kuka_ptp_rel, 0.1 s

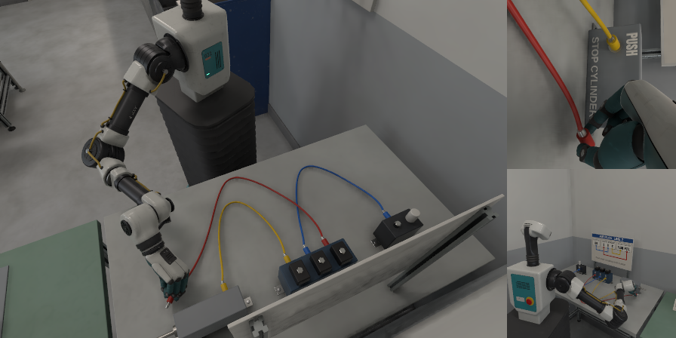R joints 3 56 99 35 -43 -25, 516 -549 893, 34 -55 -77, 88 48 5, 4, tips 14 32 125, 16 59 126, 7 44 73, -10 40 66, -21 39 59. Torso joints 317. Base. Camera 822 -509 1700, -45 40 -80, 70 72 -3

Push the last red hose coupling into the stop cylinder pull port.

PTP_REL {A1 -0.11, A2 0.26, A3 0.16, A4 0.07, A5 -0.01, A6 0.25}
GRIP(0.0)
SET_thumb({thumb_x -0.7, thumb_y 1.1, thumb_z -0.3})
